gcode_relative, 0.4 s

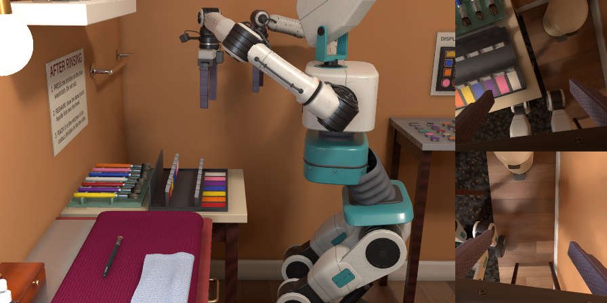R 338 -415 214, 0 0 -100, 0 -100 0, 128. L 450 -1 233, 2 0 -100, 1 -100 0, 128. Base. Camera 94 1713 580, 16 -95 -28, -99 -17 1

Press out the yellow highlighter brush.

T2 G91 G1 X43.2 Y76.4 Z-23.0 A0.1 B-4.9 C2.2 S88.0
